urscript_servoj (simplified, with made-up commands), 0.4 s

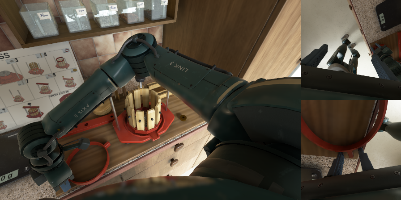R joints 90 4 -112 97 -91 59 -10, 360 83 932, -3 17 -98, -98 -21 -1, 36. L joints 134 71 -94 127 -55 111 -78, 282 281 1244, 0 0 -100, 65 -76 0, 110. Torso joints 480. Base. Head -38 45. Camera 94 -50 1411, 56 -44 -70, -61 -79 0
right: servoj([1.5688, 0.0710, -1.9473, 1.6855, -1.5952, 1.0216, -0.1662])
right: rq_move(171)
left: servoj([2.3374, 1.2445, -1.6404, 2.2131, -0.9549, 1.9319, -1.3626])
left: rq_move(0)
set_torso([0.480])
set_base([0.000, 0.000, 0.0000])
set_head([-0.6605, 0.7785])

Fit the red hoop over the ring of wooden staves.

right: servoj([1.5682, 0.0705, -1.9478, 1.6847, -1.5963, 1.0209, -0.1659])
right: rq_move(255)
